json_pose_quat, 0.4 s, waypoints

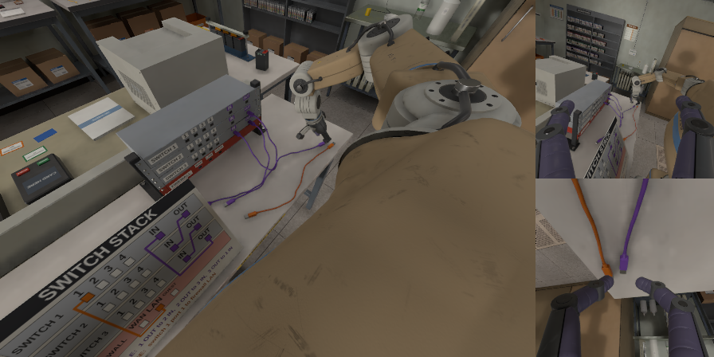R 268 -647 858, -14 -48 -86, 96 -30 0, 27, tips 0 -22 146, 0 22 146. L 318 179 1325, 20 -98 -7, -93 -21 30, 126, tips 0 75 146, 0 -74 147. Base. Head -50 56. Camera 63 -55 1414, 36 -43 -83, -77 -64 0
{"right": {"position": [0.268, -0.647, 0.858], "rotation": [0.156, 0.778, 0.572, -0.208], "gripper": 0.027, "thumb": [0.000, -0.022, 0.146], "index": [0.000, 0.022, 0.146]}, "left": {"position": [0.318, 0.179, 1.325], "rotation": [0.506, 0.630, -0.372, 0.457], "gripper": 0.126, "thumb": [0.000, 0.075, 0.146], "index": [0.000, -0.074, 0.147]}, "base": [0.000, 0.000, 0.000], "head": [-0.873, 0.976]}

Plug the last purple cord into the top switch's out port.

{"right": {"position": [0.262, -0.658, 0.814], "rotation": [0.147, 0.785, 0.564, -0.211], "gripper": 0.028}}
